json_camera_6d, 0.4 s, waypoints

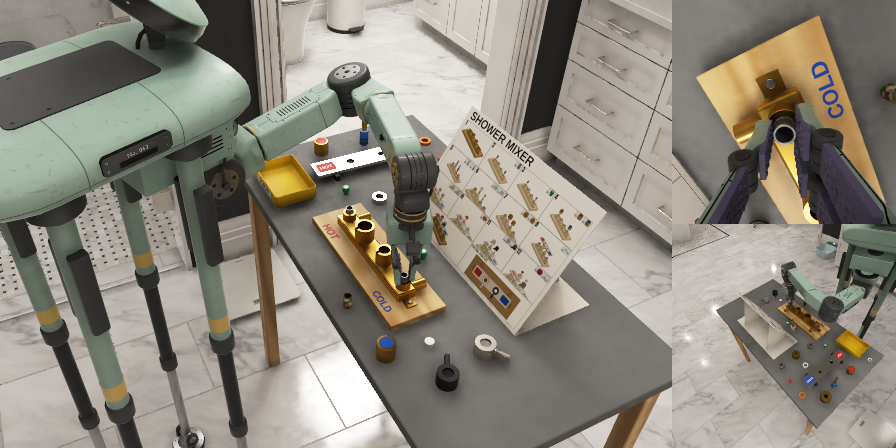R 138 96 1351, 0 77 64, -100 1 -1, 16. Base. Camera 1022, 0 -77 -64
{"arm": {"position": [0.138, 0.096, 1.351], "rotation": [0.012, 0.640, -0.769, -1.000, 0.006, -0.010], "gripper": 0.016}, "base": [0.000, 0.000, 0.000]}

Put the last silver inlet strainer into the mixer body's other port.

{"arm": {"position": [0.138, 0.096, 1.352], "rotation": [0.013, 0.641, -0.768, -1.000, 0.011, -0.008], "gripper": 0.013}, "base": [0.000, 0.000, 0.000]}
